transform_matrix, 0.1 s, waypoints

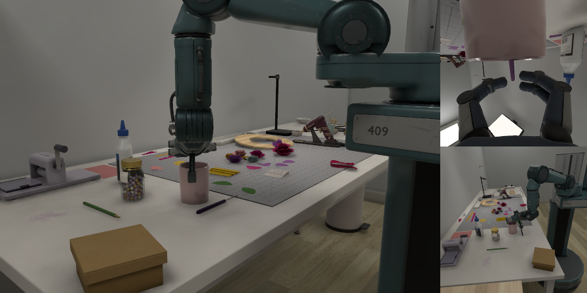R 181 -477 113, -55 -73 -40, 80 -60 0, 17, tips 0 -17 108, 10 15 109, -10 15 109. Camera 714 191 289, -67 -72 -19, -73 69 0
matrix: 0.238 0.798 -0.554 0.181 0.319 -0.603 -0.731 -0.477 -0.917 -0.003 -0.398 0.113; gripper: 0.017; thumb: 0.000 -0.017 0.108; index: 0.010 0.015 0.109; middle: -0.010 0.015 0.109

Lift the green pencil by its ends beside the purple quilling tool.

matrix: 0.238 0.808 -0.539 0.187 0.387 -0.588 -0.710 -0.473 -0.891 -0.040 -0.453 0.123; index: 0.010 0.016 0.109
